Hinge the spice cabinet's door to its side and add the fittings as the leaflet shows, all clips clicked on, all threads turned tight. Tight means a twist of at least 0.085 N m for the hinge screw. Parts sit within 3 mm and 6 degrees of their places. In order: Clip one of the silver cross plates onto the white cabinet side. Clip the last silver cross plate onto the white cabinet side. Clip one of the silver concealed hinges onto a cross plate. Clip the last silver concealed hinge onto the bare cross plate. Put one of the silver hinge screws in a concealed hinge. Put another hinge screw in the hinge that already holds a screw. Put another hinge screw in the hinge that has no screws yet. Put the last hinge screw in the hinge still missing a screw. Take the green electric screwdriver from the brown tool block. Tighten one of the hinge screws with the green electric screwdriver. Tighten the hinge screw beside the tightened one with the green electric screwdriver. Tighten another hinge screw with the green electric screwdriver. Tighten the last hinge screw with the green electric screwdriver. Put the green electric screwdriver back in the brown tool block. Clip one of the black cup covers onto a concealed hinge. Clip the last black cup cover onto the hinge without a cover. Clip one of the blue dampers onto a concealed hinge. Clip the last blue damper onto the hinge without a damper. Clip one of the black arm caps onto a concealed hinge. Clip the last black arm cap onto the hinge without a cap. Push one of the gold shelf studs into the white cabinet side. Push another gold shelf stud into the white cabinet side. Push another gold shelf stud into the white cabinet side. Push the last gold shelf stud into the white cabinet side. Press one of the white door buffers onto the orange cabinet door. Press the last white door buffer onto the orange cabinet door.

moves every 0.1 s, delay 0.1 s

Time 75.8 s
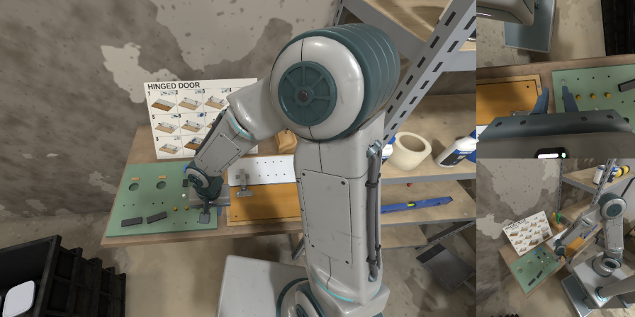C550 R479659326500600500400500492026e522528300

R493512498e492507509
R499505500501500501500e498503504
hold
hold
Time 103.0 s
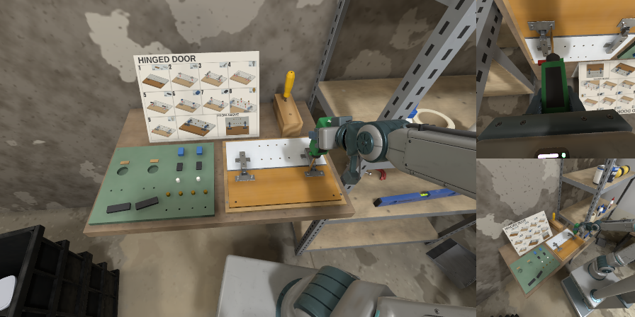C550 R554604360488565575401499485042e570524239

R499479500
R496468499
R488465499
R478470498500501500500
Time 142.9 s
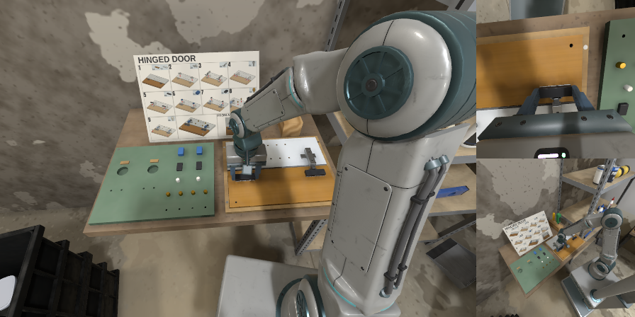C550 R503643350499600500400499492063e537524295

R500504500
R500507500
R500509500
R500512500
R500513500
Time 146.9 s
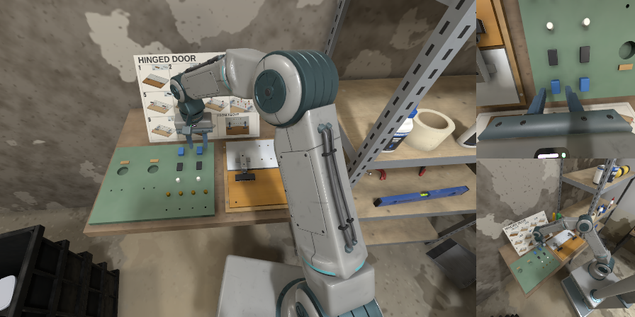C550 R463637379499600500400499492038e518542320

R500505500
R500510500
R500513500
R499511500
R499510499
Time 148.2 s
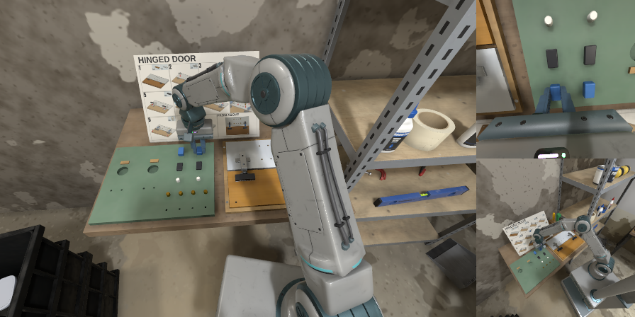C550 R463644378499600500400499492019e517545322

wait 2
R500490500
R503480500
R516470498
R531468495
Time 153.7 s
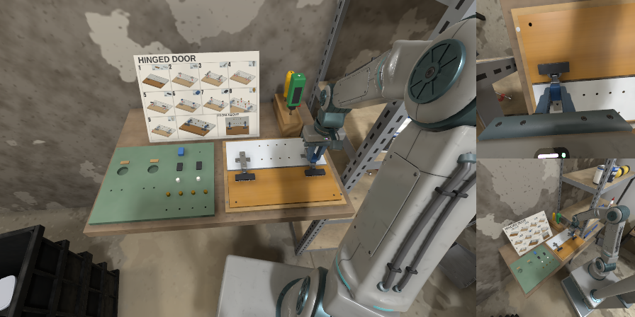C550 R559637366499600500400499492019e556525296

hold
hold
hold
R500503500
R500506500
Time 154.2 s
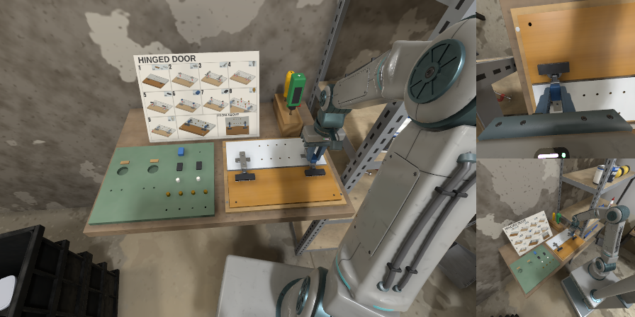C550 R559638366499600500400499492019e556525296

R500509500
R500512500
hold
R500511500
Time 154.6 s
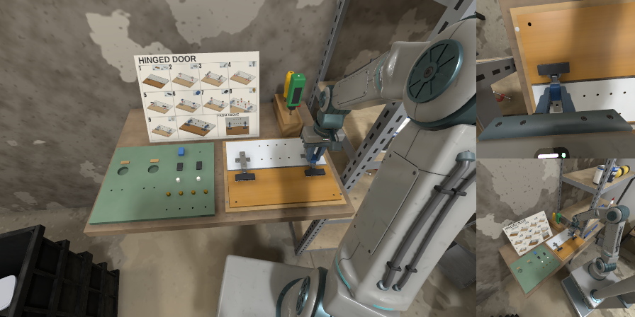C550 R559638366499600501400499492019e556526297

R500508500
R500504500
R500500500
R500497500
hold
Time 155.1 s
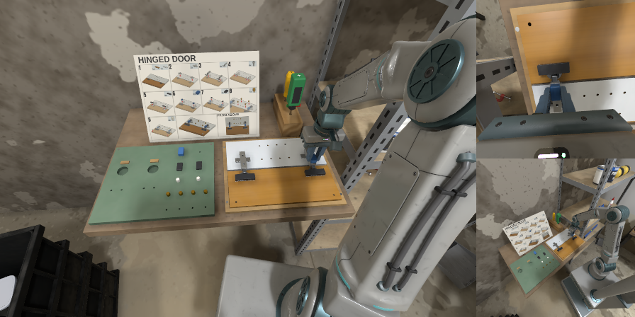C550 R559638366499600500400499492019e556526296

hold
hold
hold
R500499500
R500501500500500500512
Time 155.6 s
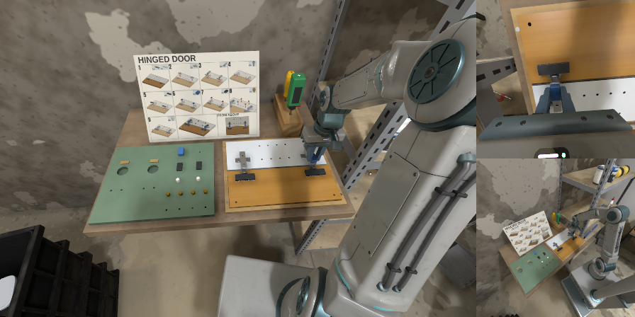C550 R559638366499600500400499492019e555525296

hold
hold
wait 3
R500492500
R497484500500500500507
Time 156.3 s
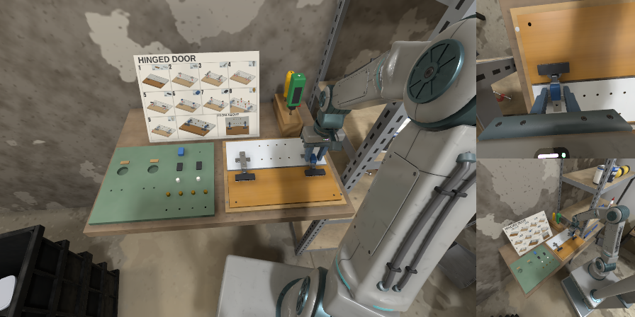C550 R559638366499600500400500492031e555526296

R481481502
R463485504
R448491506
R443496507
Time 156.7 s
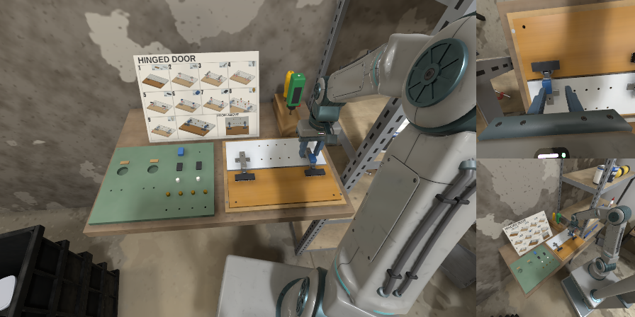C550 R552632366499600500400500492038e552524293

R442499507
R442500507
R441500506
R441500507
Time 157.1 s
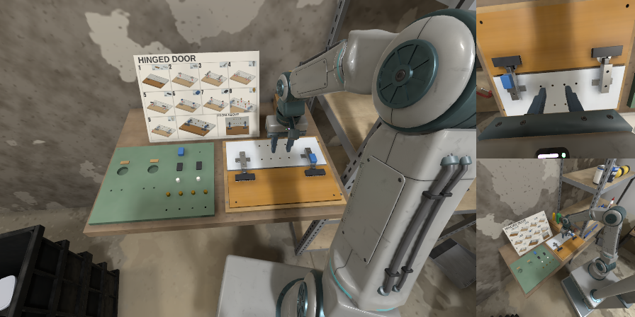C550 R529631369500600500400500492038e546525297

R441500507
R442500507
R442500506
R442500506
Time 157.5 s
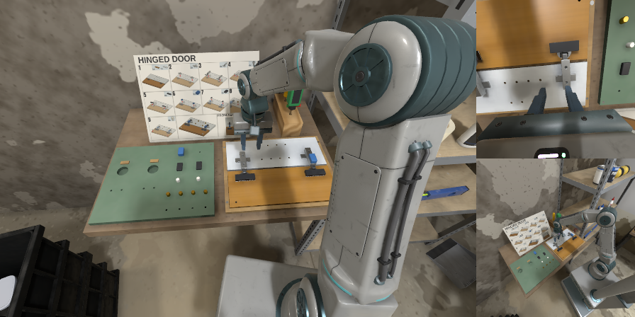C550 R505631371500600500400500492038e538528303

R441500506e480514521
R442500507e478516521
R442500507
R441501506
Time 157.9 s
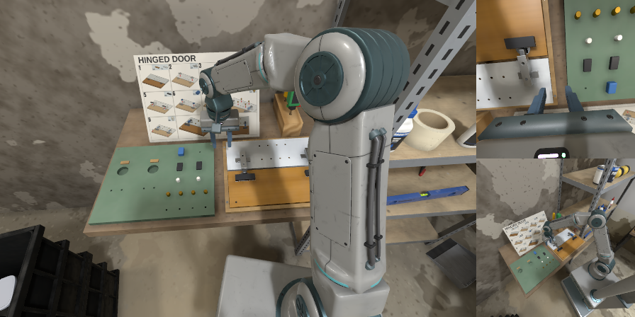C550 R481631374500600500400500492038e529533311

R441503506
R444505506
R451510506
R461515504
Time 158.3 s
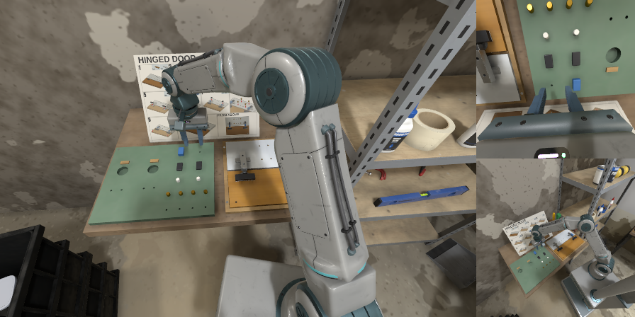C550 R458631376500600500400500492038e516542318

R477515503
R491511501
hold
hold
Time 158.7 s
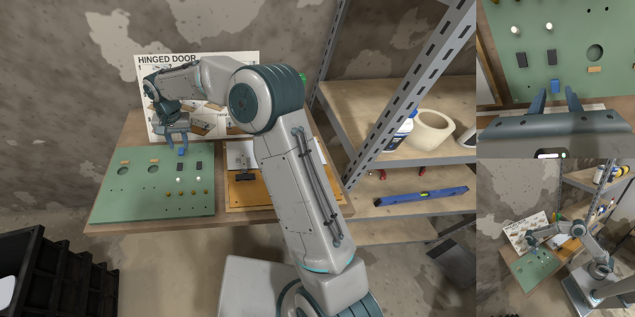C550 R447637377499600500400499492038e509548322

hold
R501500500
hold
hold
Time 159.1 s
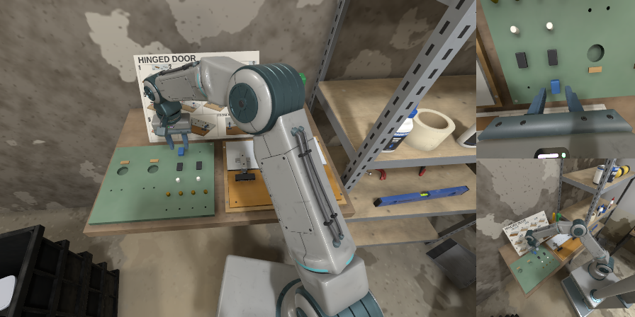C550 R447637377499600500400499492038e509548322

hold
R500505500
R500510500
R500513500
R500512500
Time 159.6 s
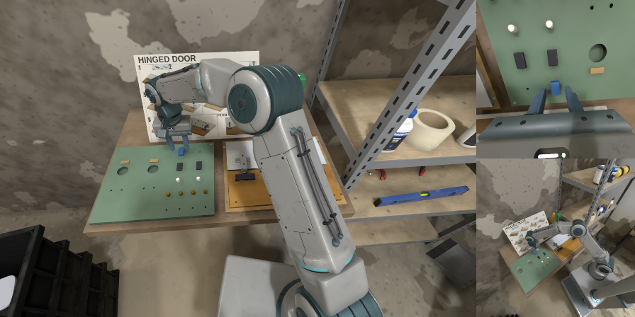C550 R447640377499600500400499492038e509549323

R501510500
R500508500
R500505500
hold
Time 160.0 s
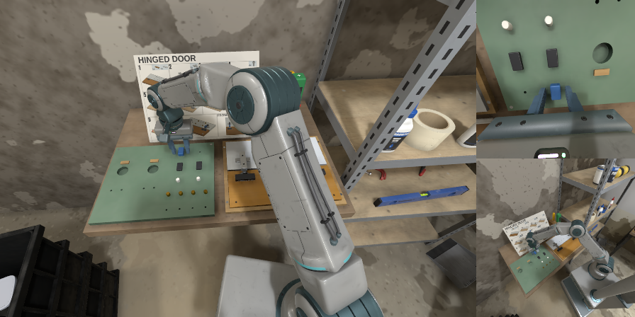C550 R447644377499600500400499492038e508550324

hold
R501499500500500500462
hold
R500500500
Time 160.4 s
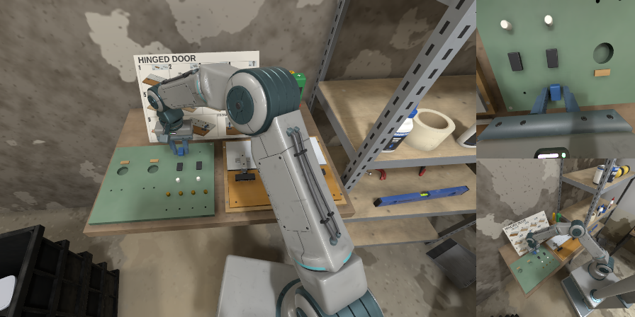C550 R447644377499600500400499492019e508550324

hold
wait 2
R501491500
R503482499
R513471496
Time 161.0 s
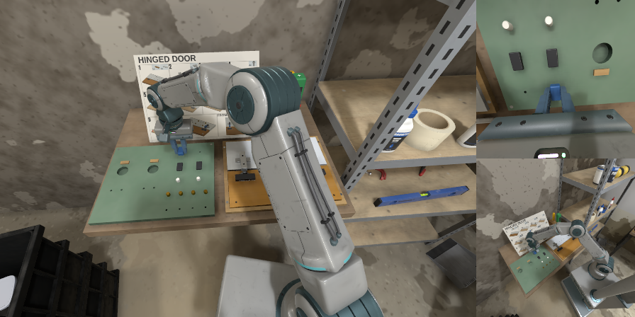C550 R447642377499600500400499492019e508550324

R526468492
R539474488
R547485485
R551494484
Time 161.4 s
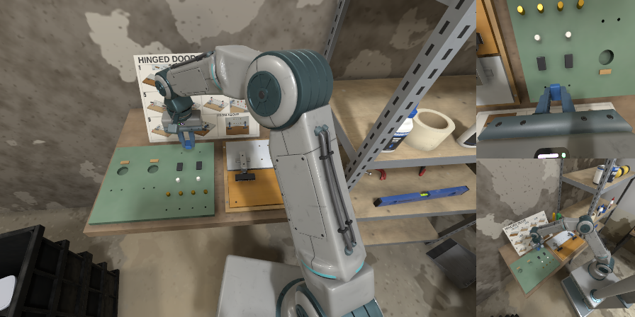C550 R456632375499600500400499492019e516541318

R552498484
R551499484
R551500484
R551500484
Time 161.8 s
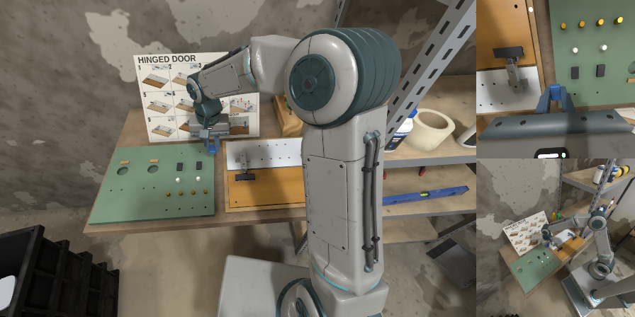C550 R479630367499600500400499492019e527531308

R551501484
R544502486
R535504489
R521505494e510497495
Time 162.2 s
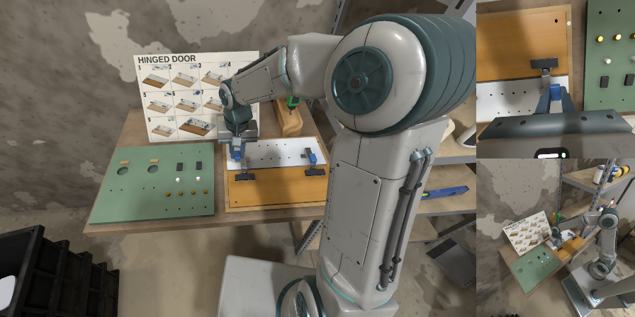C550 R498631362499600500400499492019e535525298

R509505498
R502504499
hold
hold
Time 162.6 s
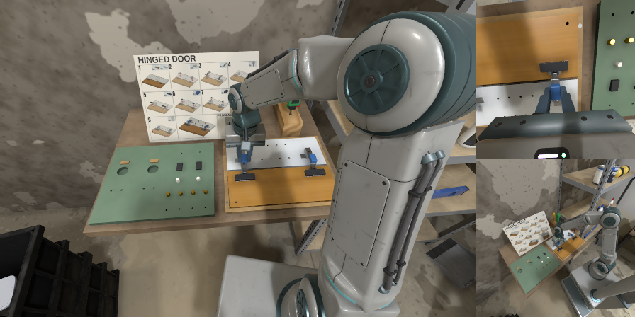C550 R502633360499600500400499492019e538525297

hold
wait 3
R500504501
R500509501
R500510500
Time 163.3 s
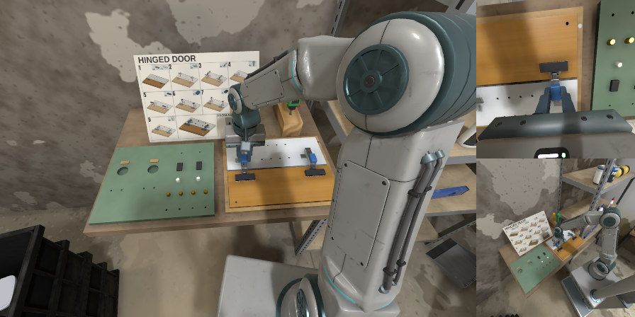C550 R502634361499600500400499492019e538525297

R500507500
R500505499
R500504500
R500503500
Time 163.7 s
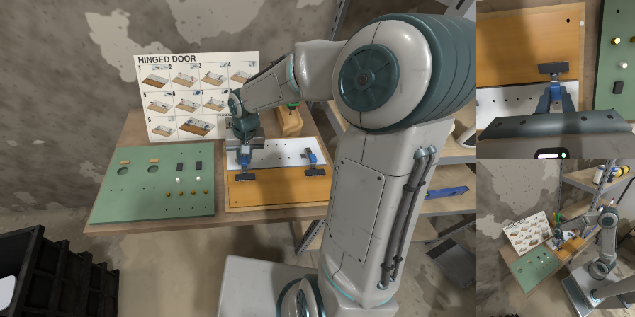C550 R502637361499600500400499492019e538526299

hold
hold
R500500500500499500500
hold
